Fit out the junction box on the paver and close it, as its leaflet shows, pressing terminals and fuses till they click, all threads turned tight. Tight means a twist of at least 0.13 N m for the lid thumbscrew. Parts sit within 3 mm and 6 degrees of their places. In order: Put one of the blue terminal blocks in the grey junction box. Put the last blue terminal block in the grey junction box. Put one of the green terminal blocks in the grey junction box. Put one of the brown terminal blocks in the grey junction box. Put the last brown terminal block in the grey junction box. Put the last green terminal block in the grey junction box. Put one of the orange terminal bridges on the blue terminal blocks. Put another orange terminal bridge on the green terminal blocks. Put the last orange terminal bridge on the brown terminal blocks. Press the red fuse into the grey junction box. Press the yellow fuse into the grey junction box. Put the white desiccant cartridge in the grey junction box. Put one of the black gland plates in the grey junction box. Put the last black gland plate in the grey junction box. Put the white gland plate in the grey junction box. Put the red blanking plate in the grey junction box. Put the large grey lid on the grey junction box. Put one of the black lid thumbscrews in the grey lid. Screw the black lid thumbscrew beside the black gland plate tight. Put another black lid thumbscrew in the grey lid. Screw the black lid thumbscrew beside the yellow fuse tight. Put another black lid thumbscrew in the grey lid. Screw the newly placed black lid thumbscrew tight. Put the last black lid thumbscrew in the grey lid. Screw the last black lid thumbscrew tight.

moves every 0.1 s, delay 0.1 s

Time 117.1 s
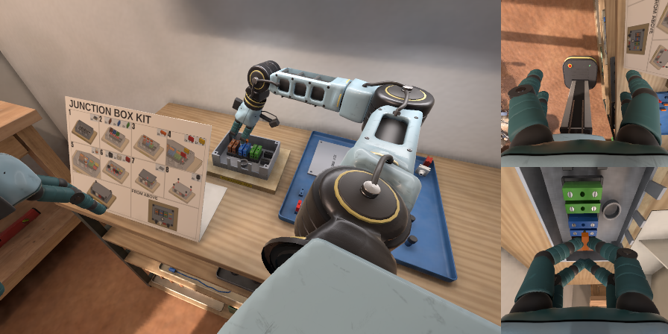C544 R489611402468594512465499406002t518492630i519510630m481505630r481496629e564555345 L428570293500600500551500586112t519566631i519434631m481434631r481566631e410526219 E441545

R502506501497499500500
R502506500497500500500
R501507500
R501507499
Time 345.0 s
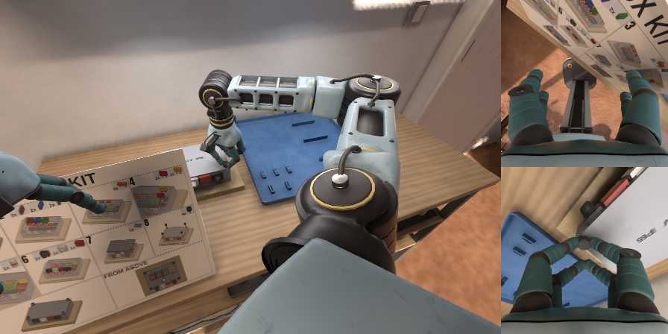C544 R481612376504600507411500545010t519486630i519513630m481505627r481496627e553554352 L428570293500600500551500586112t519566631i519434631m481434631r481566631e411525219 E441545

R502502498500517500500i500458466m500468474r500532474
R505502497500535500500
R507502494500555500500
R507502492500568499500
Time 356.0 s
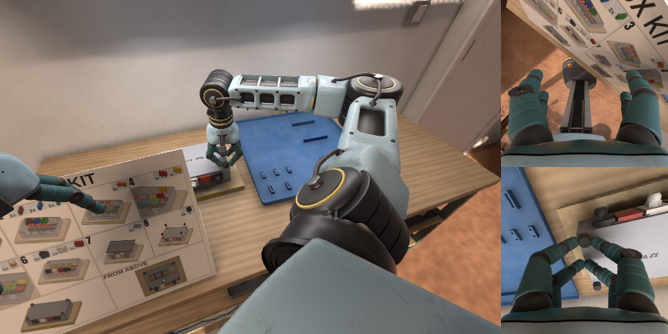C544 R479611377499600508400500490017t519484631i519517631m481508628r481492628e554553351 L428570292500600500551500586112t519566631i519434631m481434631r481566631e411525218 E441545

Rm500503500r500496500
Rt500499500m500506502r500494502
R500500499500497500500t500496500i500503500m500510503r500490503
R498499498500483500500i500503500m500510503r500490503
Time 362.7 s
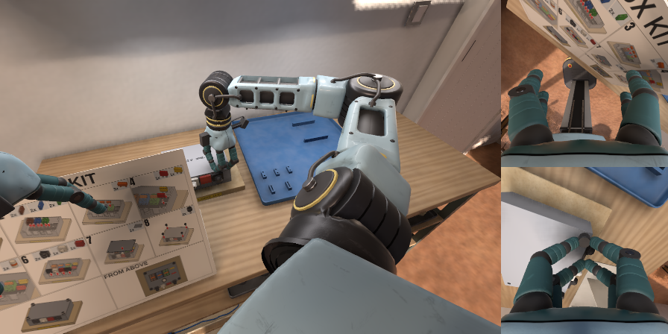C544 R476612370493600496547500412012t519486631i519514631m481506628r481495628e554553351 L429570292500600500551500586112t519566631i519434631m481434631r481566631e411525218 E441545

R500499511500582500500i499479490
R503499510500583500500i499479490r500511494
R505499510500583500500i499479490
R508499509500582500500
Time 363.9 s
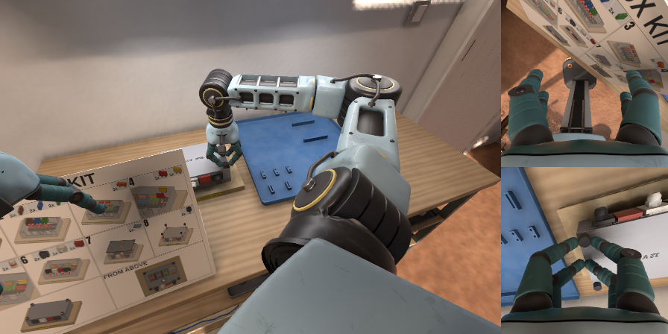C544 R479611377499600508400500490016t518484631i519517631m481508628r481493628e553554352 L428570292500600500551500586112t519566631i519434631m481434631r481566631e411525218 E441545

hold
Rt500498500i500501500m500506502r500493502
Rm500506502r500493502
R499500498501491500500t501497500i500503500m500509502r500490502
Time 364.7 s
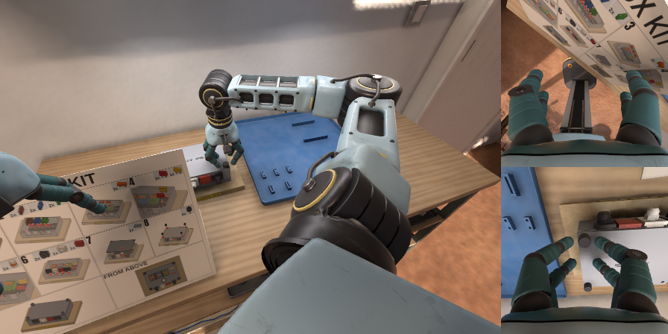C544 R478611377498600508406500465028t519477631i519522631m481521631r481479631e553554352 L428570293500600500551500586112t519566631i519434631m481434631r481566631e411525219 E441545

R492499491500425501500m500501500
R494498489500423501500
R496498488500422501500
R498499487500422501500
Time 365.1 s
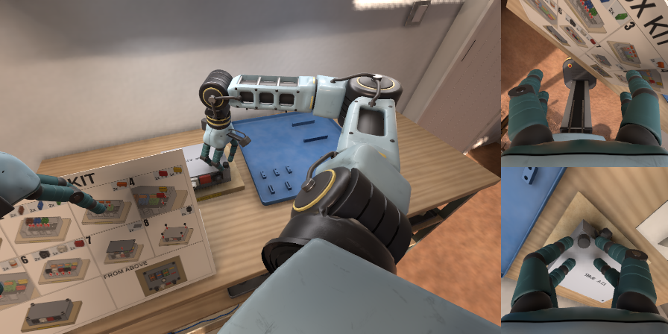C544 R476611374493600503458500409029t519477631i519522631m481522631r481478631e553553352 L428570293500600500551500586112t519566631i519434631m481434631r481566631e411525219 E441545

R500499487501422500500
R503499487500422500500
R505499488500422500500
R508499489500421500500
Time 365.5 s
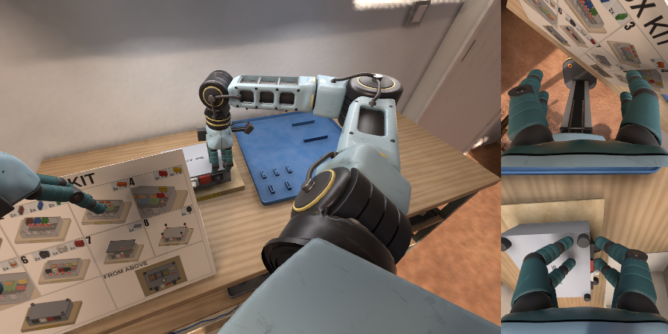C544 R476611370493600496548500412029t519477631i519522631m481522631r481478631e554553352 L428570293500600500551500586112t519566631i519434631m481434631r481566631e411525219 E441545

R510499491500421501500
R511499493500421501500
R512499495500422500500
R512499497500422500500
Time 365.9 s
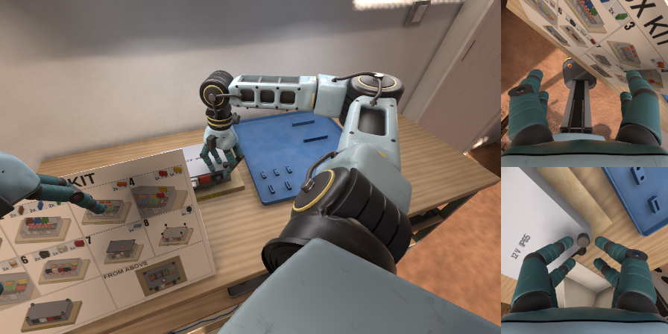C544 R478611368497600492594500467029t519477631i519522631m481522631r481478631e554553351 L428570293500600500551500586112t519566631i519434631m481434631r481566631e411525219 E441545

R512500500500422500500
R511500502500427500500t500503499i500496499m500497499r500504499
R510499503500435500500t500508498i500489497m500489497r500512497
R507499502500451500500t500504499i500495499m500495499r500505499
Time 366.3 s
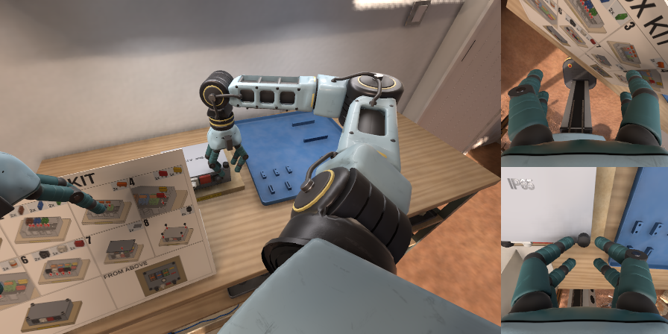C544 R482611368504600492589500545026t519478631i519521631m481521631r481479631e554553351 L428570293500600500551500586112t519566631i519434631m481434631r481566631e411525219 E441545

R504499501500470500500t500508498i500489497m500488497r500512496
Rt500497502i500505502m500505502r500495502
R501499499t500496502r500494502
Ri500507502
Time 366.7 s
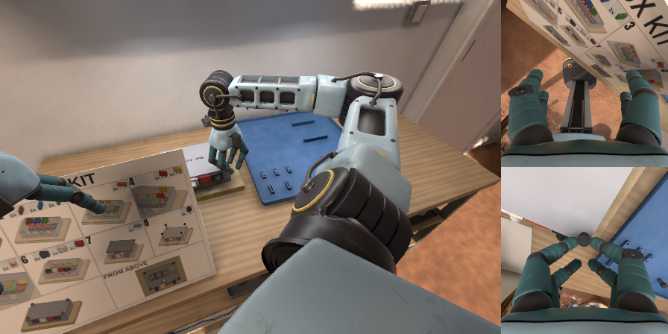C544 R483611369506600494569500572017t519483631i519516630m481515629r481486629e554553351 L428570293500600500551500586112t519566631i519434631m481434631r481566631e411525219 E441545

Rt500498500i500504501m500504501
Ri500501500r500498500
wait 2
Rt500503499i500496499m500496499r500505499
Rt500507498i500490497m500490497r500510497
R500500498t500505500i500495500m500495500r500505500
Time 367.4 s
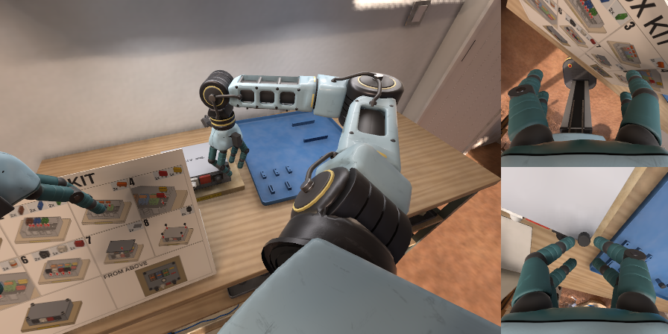C544 R483611369506600494569500572024t519480631i519520631m481520631r481480631e554553351 L428570293500600500551500586112t519566631i519434631m481434631r481566631e411525219 E441545

Rt500503501i500497501m500497501r500503501
Rt500497501i500503501m500498501r500502501
Rt500505498i500491497m500492497r500508497
Rt500518491i500473486m500474486r500526486
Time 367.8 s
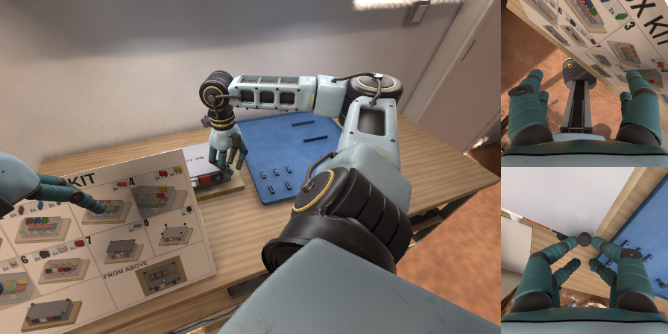C544 R483611369506600494569500572017t519483631i519516631m481513630r481488630e554553351 L428570293500600500551500586112t519566631i519434631m481434631r481566631e411525219 E441545

R501499499t500530483i500458471m500461471r500539471
Rt500530482i500458468m500465472r500534472
Rt500528483i500459469m500468474r500532474
R499498498500507500500t500529483i500458468m500467473r500533473
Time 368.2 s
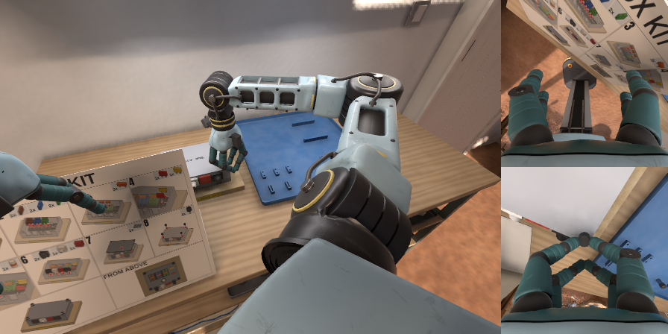C544 R483612369506600494569500572010t519487629i519513630m481505627r481495627e554553351 L428570292500600500551500586112t519566631i519434631m481434631r481566631e411525219 E441545

R498498497500520500500i500458467r500533472
R495498496500536500500t500525487i500463475m500472480r500528480
R493499495501550500500t500520491i500470483m500479487r500521487
R492499496501559500500t500521490i500468481m500477485r500523485
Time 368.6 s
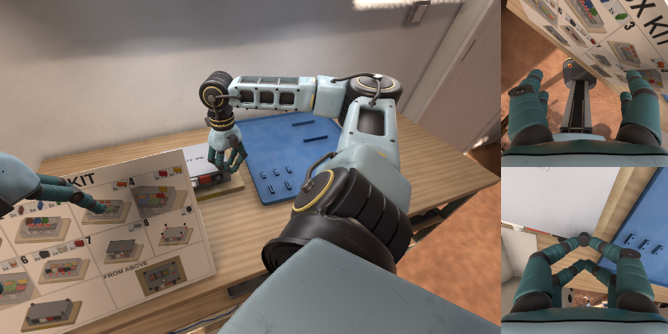C544 R483612368505600493583500556010t519486629i519513630m481505627r481495627e553553352 L428570293500600500551500586112t519566631i519434631m481434631r481566631e411525219 E441545

R491499497501564500500t500524487i500464476m500473480r500527480
R491499498500566501500t500527484i500461471m500470476r500530476
R491499500500566501500t500530482i500458467m500467472r500533472
R491499502500566501500
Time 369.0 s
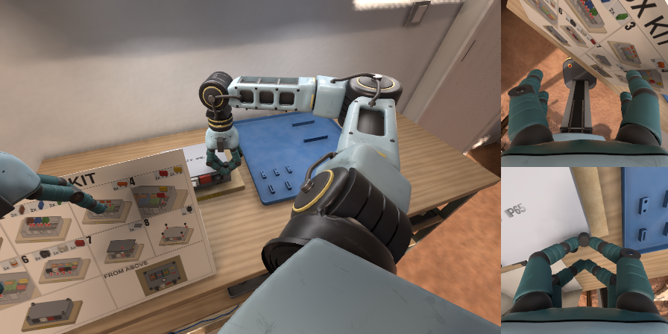C544 R480612368500600492600500493010t519486629i519513630m481505627r481495627e554553352 L428570293500600500551500586112t519566631i519434631m481434631r481566631e411525219 E441545

R492499504500566500500
R493499505500563500500
R495499505500555500500
R497499504500546500500
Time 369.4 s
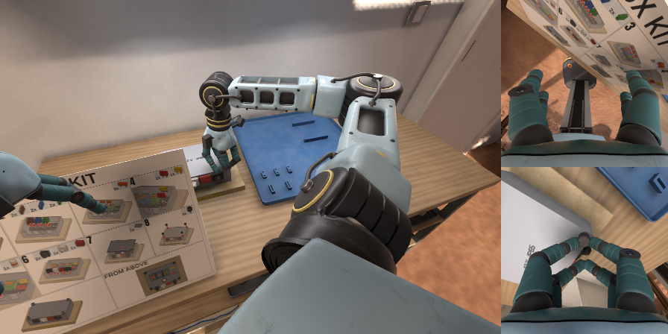C544 R476612369494600494568500427010t518487629i519513630m481505627r481495627e554553352 L429570293500600500551500586112t519566631i519434631m481434631r481566631e411525219 E441545

R499498504500538500500
R499499503500532500500
R500499503500529500500
R501499503501528500500
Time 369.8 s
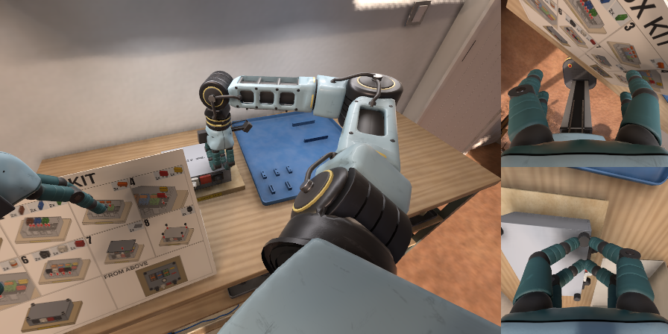C544 R475612370492600496540500408010t518486629i519513630m481505627r481495627e554553351 L429570292500600500551500586112t519566631i519434631m481434631r481566631e411525218 E441545

R501499503501527499500
R501499502500527499500
R502499502500527500500
R502498502500527500500
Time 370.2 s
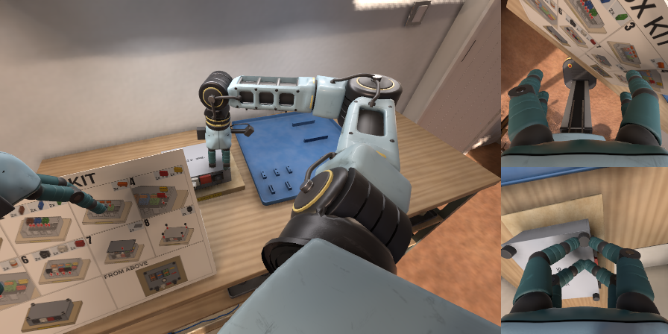C544 R475612372492600499513500401010t518486629i519513630m481505627r481495627e554553351 L429570292500600500551500586112t519566631i519434631m481434631r481566631e411525218 E441545

R502498502500527500500
R503499502500527499500
R503499502500527499500
R503499502500527500500
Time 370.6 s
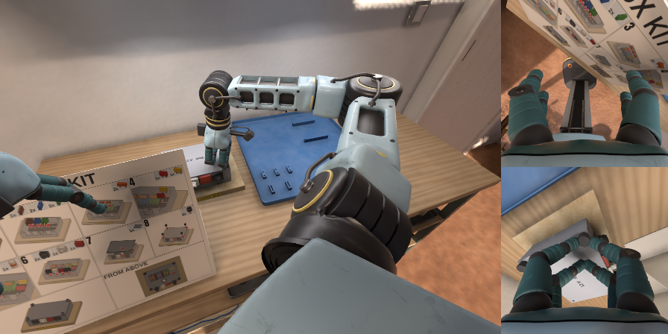C544 R475612373492600501481500402010t518486629i519513630m481505627r481495627e554553351 L429570292500600500551500586112t519566631i519434631m481434631r481566631e411525218 E441545

R503498502500527500500
R504498502500527500500
R504499501500527499500
R504499501500527499500
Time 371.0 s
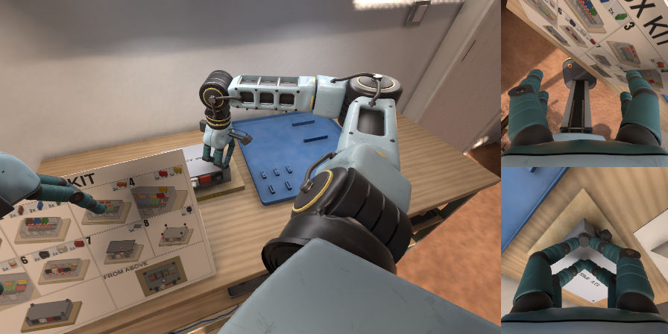C544 R475612374492600503457500410010t518486629i519513630m481505627r481495627e554553351 L429570292500600500551500586112t519566631i519434631m481434631r481566631e411525218 E441545

R504499501500527499500
R504498500500523500500
hold
Ri499458466
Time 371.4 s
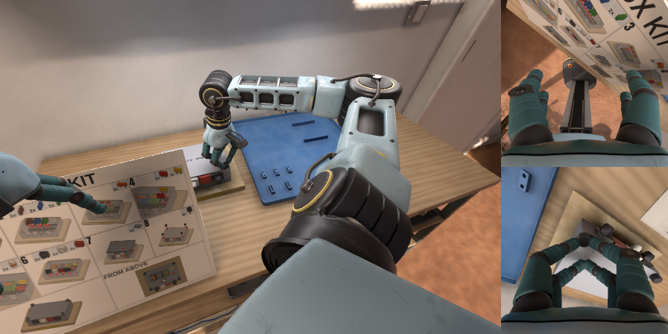C544 R476612375493600505435500424010t518487629i519513630m481505627r481495627e554554351 L429570292500600500551500586112t519566631i519434631m481434631r481566631e411525218 E441545

hold
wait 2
R501499498500500500500
Rt502529483i499458466
Ri499458466
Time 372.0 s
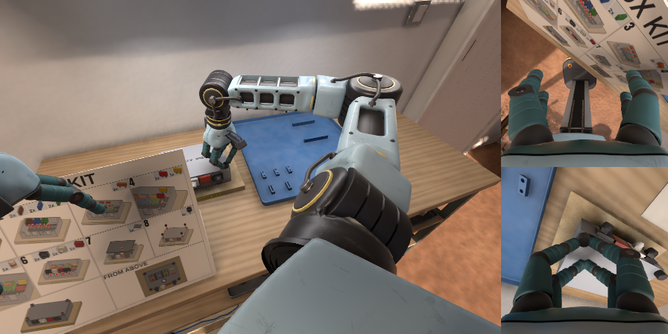C544 R476612375493600506432500426010t517487629i519513630m481505627r481495627e554553351 L429570292500600500551500586112t519566631i519434631m481434631r481566631e411525218 E441545

Ri498458466
Rt501525486i498462472m500471477r500529477
Rt500511495i499482491m500486492r500514492
Rt500499500i500501500m500501500r500499500
Rt500497500i500503500m500504500r500496500
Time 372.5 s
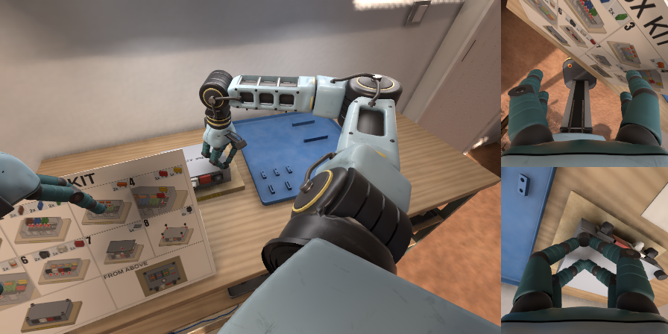C544 R476612376493600505433499426011t518486630i519513630m481505627r481495627e554553351 L429570292500600500551500586112t519566631i519434631m481434631r481566631e411525218 E441545

Rt500496500i500504500m500506500r500494500
Rt500497500i500503500
hold
Ri500502500m500506501r500493501
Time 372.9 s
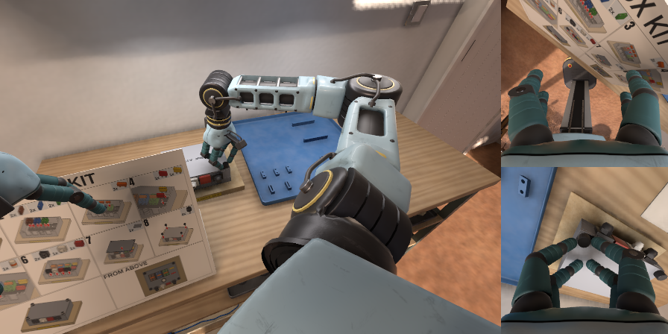C544 R476612376493600505432500426019t518482630i519517630m481511627r481490627e553553352 L428570293500600500551500586112t519566631i519434631m481434631r481566631e411525219 E441545

R500498499t501497501i500504501m500509503r500490503
R503490500500499500500m500510503r500490503
R508480501500497499500t501497501i500504501
R523476508500486499500
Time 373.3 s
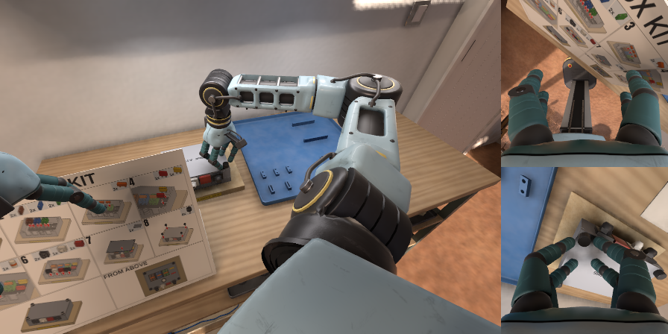C544 R476611376493600505433499426025t518479631i519521631m481519630r481481630e553553351 L428570293500600500551500586112t519566631i519434631m481434631r481566631e411525218 E441545

R542478516500473498500r500498501
R559485523500462498500i500501500
R570491525500456498500m500501501
R575495523500453498500t500499500
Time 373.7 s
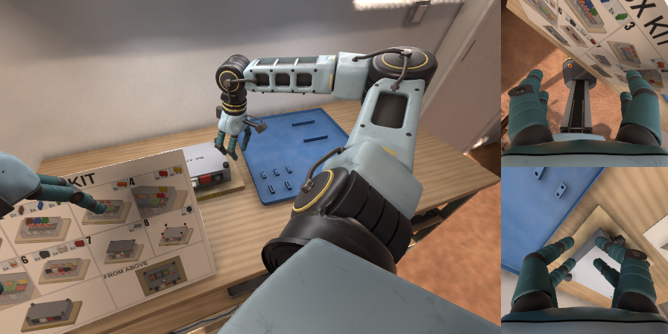C544 R491605382494600503461500408028t519478631i519522631m481522631r481478631e561537345 L428570293500600500551500586112t519566631i519434631m481434631r481566631e411525219 E441545

R578497519500452498500e527472468
R581498513500451498500
R583498506499451499500
R585499499499451499500
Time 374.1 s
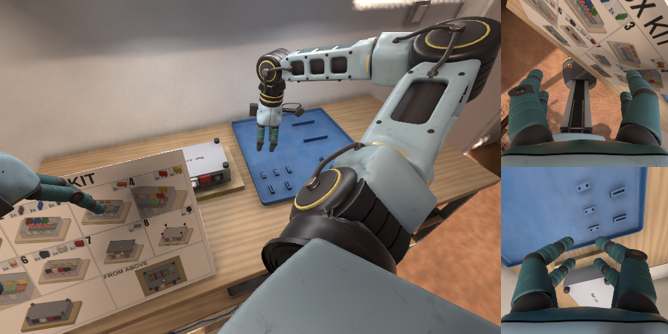C544 R515604387495600500511500401029t519477631i519523631m481522631r481478631e570529334 L428570293500600500551500586112t519566631i519434631m481434631r481566631e410525218 E441545

R587499493499451500500
R588502487499451500500
R588506483499451500500e525502462
R583518481499452500500
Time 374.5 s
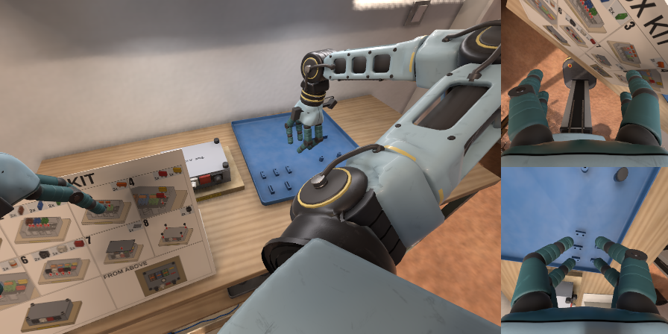C544 R538605386495600497553500415029t519477631i519523631m481522631r481478631e576526325 L428570293500600500551500586112t519566631i519434631m481434631r481566631e410525219 E441545

R575530481499453501500
R556536484499460501500
R536536489499469501500
R518527493499481500500
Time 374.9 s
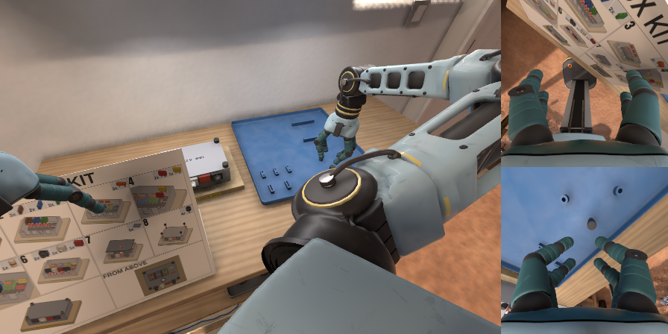C544 R561614381495600493588501452029t519477631i519523631m481522631r481478631e583530316 L428569293500600500551500586112t519566631i519434631m481434631r481566631e410525219 E441545

R508517496
R502508498500496499500
R501503498
hold
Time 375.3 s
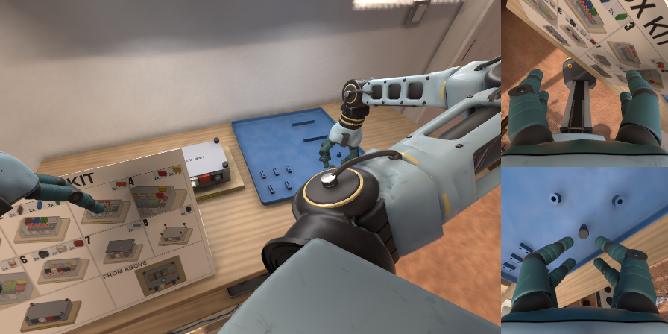C544 R563619380496600492591500459029t519477631i519523631m481522631r481478631e583531317 L428569293500600500551500586112t519566631i519434631m481434631r481566631e410525219 E441545

hold
hold
R499505499
R499510499
R499515499
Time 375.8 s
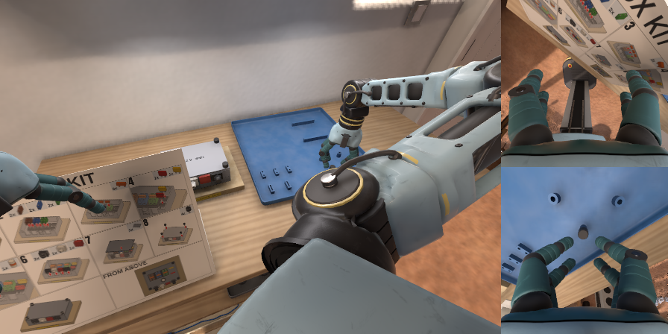C544 R563619380497600492591500460029t519477631i519523631m481522631r481478631e583531317 L428569293500600500551500586112t519566631i519434631m481434631r481566631e410525219 E441545

R499517499
R499515499
R500512499
hold
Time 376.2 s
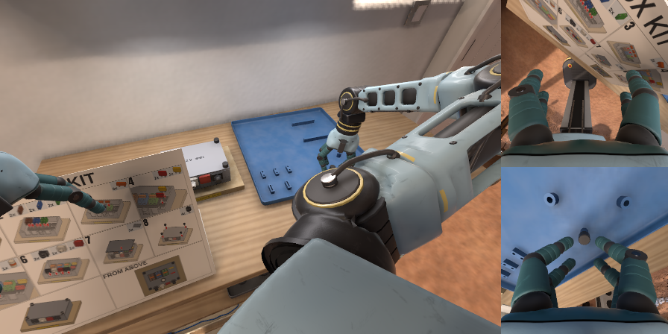C544 R562624380497600492592500460029t519477631i519523631m481522631r481478631e582533319 L428569293500600500551500586112t519566631i519434631m481434631r481566631e410525219 E441545

R500503498
hold
Rt500506500i500493500m500493500r500506500
Rt500505500i500495499m500494499r500505499
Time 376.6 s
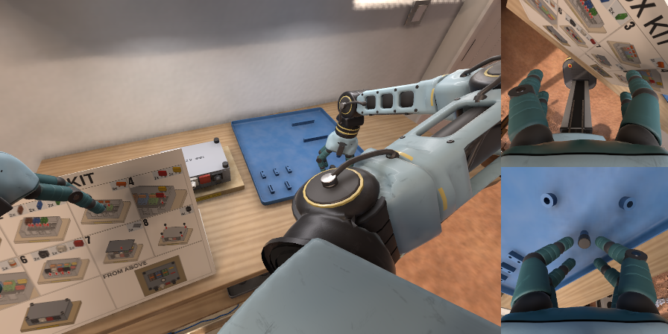C544 R562626380497600492591500460029t519477631i519523631m481522631r481478631e582533320 L428569293500600500551500586112t519566631i519434631m481434631r481566631e410525219 E441545

Rt500513496i500478492m500478492r500521492
Rt500505500i500494500m500494500r500505500
Rt500501501i500500501m500497501r500502501
Rt500499501i500501501m500504503r500497503
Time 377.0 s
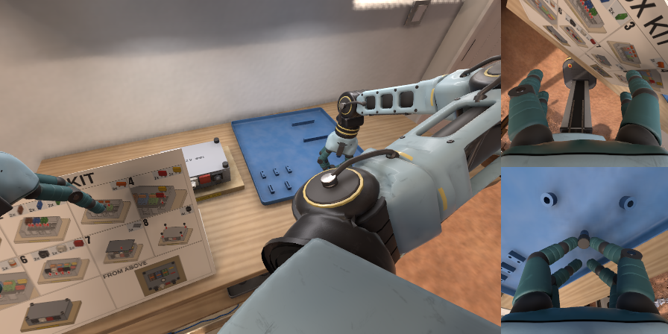C544 R562626380497600492591500460014t519484631i519515630m481509629r481490628e582533320 L428569293500600500551500586112t519566631i519434631m481434631r481566631e410525219 E441545

Rt500512494i500480490m500484492r500516492
Rt500524487i500464477m500467478r500533479
Rt500528483i500459469m500463470r500537471
Rm500468473r500532474
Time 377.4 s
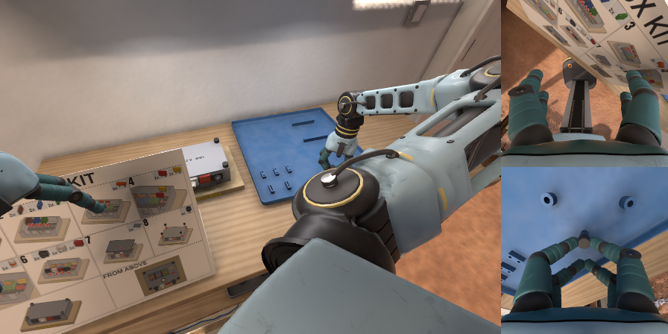C544 R562626380497600492591500460012t519486630i519513630m481505628r481494628e582533320 L428569293500600500551500586112t519566631i519434631m481434631r481566631e410525219 E441545

Rt500528483i500458467m500466471r500534472
Ri500457466
hold
hold
R501491499
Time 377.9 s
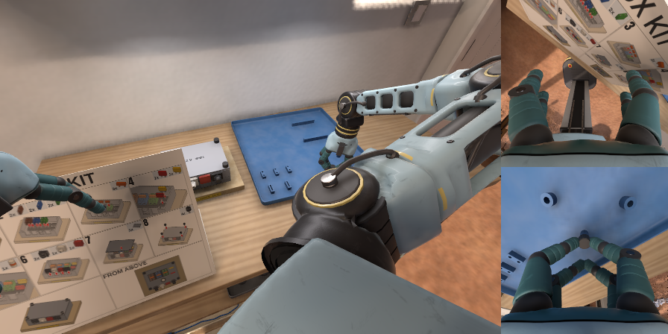C544 R562626380497600492591500460010t519487629i519513630m481504627r481495627e582533320 L428569293500600500551500586112t519566631i519434631m481434631r481566631e410525219 E441545

R500482499e503498494
R498468499501498500500
R493457500501494501500
R482449503501482501500
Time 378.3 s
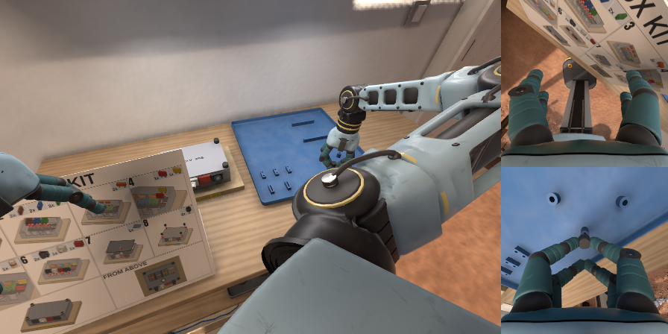C544 R562619380497600493592500461010t519487629i519513630m481504627r481495627e583532317 L428570293500600500551500586112t519566631i519434631m481434631r481566631e410525219 E441545

R469446506502469502500
R455452511503459501500
R444462514503454501500e491505521
R435474516503452501500e487512532
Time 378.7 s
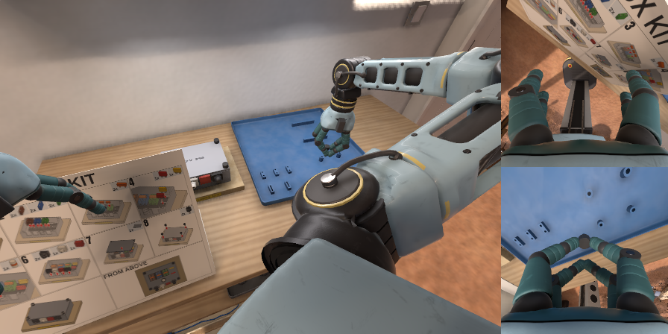C544 R553605383498600494599502490010t519487629i519513630m481504627r481495627e583530317 L428570293500600500551500586112t519566631i519434631m481434631r481566631e410525219 E441545

R430484517503452501500
R428491517503452501500
R427496516503452501500
R426498514502452501500
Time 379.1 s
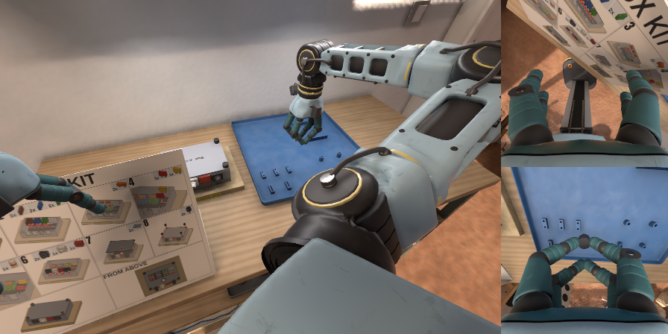C544 R532600388500600496592501540010t519487629i519513630m481504627r481495627e578533327 L428570293500600500551500586112t519566631i519434631m481434631r481566631e410525219 E441545

R425499513502452501500
R424499512502452500500
R424499510503452500500
R423500507503452500500t499528484i500457465
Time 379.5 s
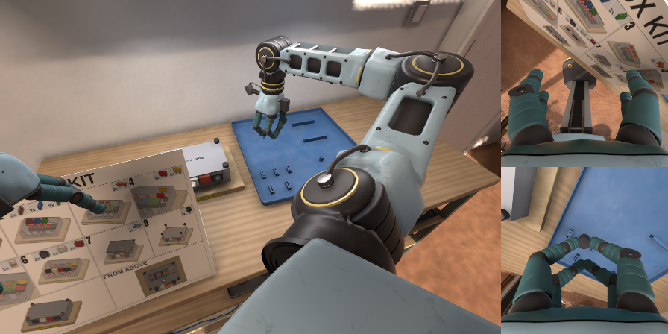C544 R509600393501600498560501580010t519487629i519513630m481504627r481495627e568541341 L428570293500600500551500586112t519566631i519434631m481434631r481566631e410525218 E441545

R422500505502452500500
R421499502502452499500
R420499501502452498500e428540524
R418499498502452498500
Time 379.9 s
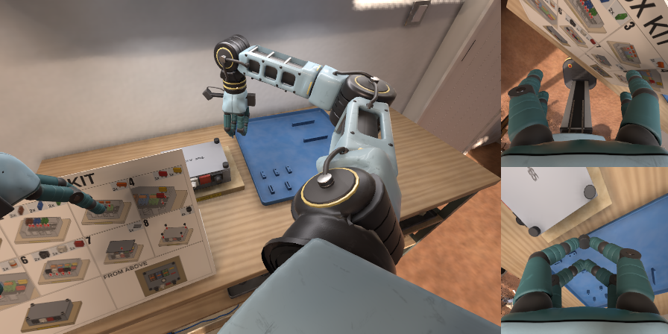C544 R482600395502600501507499600010t518487629i519513630m481504627r481495627e545558354 L428570292500600500551500586112t519566631i519434631m481434631r481566631e411525218 E441545

R417498496502452498500
R416497494502452498500
R416497492502452497500
R417499490503453497500
